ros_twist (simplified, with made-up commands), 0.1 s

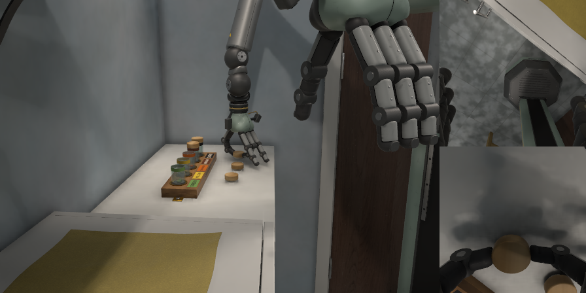R 158 -561 17, 0 0 -100, -35 94 0, 32, tips 0 -27 128, 23 94 137, 0 23 130, -23 92 138. L 433 219 290, 0 0 -100, 0 -100 0, 126, tips 0 76 145, 23 -74 147, 0 -74 147, -23 -74 147. Base. Camera 711 522 360, -40 -88 -25, -91 41 -2

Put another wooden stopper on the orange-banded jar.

right_twist: {linear: {x: 0.085, y: 0.025, z: 0.166}, angular: {x: 0.00, y: 0.00, z: 0.00}}
right_gripper: {position: 0.017}
right_thumb: {thumb_x: 0.000, thumb_y: 0.000, thumb_z: 0.000}
right_index: {index_x: 0.000, index_y: 0.000, index_z: 0.000}
right_middle: {middle_x: 0.000, middle_y: 0.000, middle_z: 0.000}
right_ring: {ring_x: 0.000, ring_y: -0.010, ring_z: 0.007}
left_twist: {linear: {x: 0.000, y: 0.000, z: 0.000}, angular: {x: 0.00, y: 0.00, z: 0.00}}
left_gripper: {position: 0.126}
left_thumb: {thumb_x: 0.000, thumb_y: 0.000, thumb_z: 0.000}
left_index: {index_x: 0.000, index_y: 0.000, index_z: 0.000}
left_middle: {middle_x: 0.000, middle_y: 0.000, middle_z: 0.000}
left_ring: {ring_x: 0.000, ring_y: 0.000, ring_z: 0.000}
cmd_vel: {linear: {x: 0.000, y: 0.000}, angular: {z: 0.00}}
